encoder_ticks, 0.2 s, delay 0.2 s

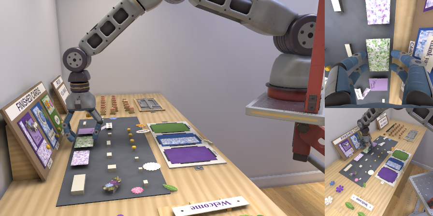R joints -34 64 68 0 48 -8, 823 396 34, -1 -1 -100, 74 67 -1, 56, tips 18 -36 147, 18 36 147, -18 36 147, -18 -35 146. Torso joints 484. Base. Camera 142 1018 351, 50 -83 -24, -86 -52 0
1657,2777,2822,2047,2599,1960,56,18,-36,147,18,36,147,-18,36,147,-18,-35,146,484,0,0,2048

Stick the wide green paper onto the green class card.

1657,2788,2819,2047,2591,1960,56,18,-36,146,18,36,147,-18,35,147,-18,-35,146,484,0,0,2048
